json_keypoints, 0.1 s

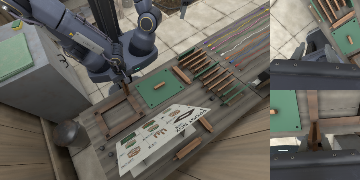R 263 -55 165, 1 0 -100, 17 -98 0, 29. L 91 380 331, 0 0 -100, 84 -53 0, 55. Base. Camera 646 -93 777, -46 11 -88, 39 92 -9
{"right": {"points": [261.4, -54.6, 284.9, 258.4, -30.6, 164.8, 267.0, -79.2, 165.0]}, "left": {"points": [91.0, 380.9, 451.5, 122.4, 360.4, 331.4, 58.9, 400.6, 331.5]}, "base": [0.0, 0.0, 0.000]}

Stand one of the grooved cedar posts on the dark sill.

{"right": {"points": [261.1, -54.4, 280.1, 260.9, -44.8, 160.1, 264.4, -64.6, 160.2]}, "left": {"points": [90.9, 380.9, 451.5, 122.3, 360.4, 331.4, 58.7, 400.7, 331.5]}, "base": [-0.2, 0.0, 0.000]}
